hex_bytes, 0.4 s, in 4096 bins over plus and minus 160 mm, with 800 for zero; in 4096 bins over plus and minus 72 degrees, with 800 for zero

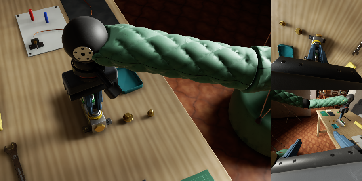R 174 433 1071, 13 38 -92, -94 -26 -24, 110. L -88 620 474, 0 100 0, -89 0 -45, 11. Camera 693, 1 76 65, 100 -2 0

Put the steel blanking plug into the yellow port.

8008008018008008000008037FD8047FB7FECD7FFF
